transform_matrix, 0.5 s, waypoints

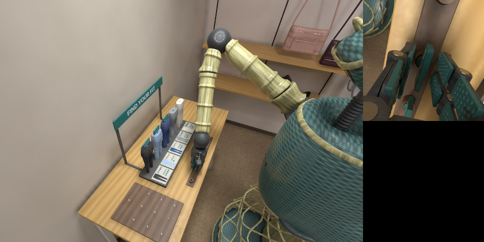R 498 -67 41, 0 0 -100, 100 -7 0, 32. Camera 413 579 963, 21 -71 -67, -95 -32 4
matrix: 0.067 0.998 0.003 0.498 0.998 -0.067 0.002 -0.067 0.002 0.003 -1.000 0.041; gripper: 0.032

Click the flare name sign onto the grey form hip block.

matrix: 0.067 0.998 0.003 0.498 0.998 -0.067 0.002 -0.066 0.002 0.003 -1.000 0.042; gripper: 0.000
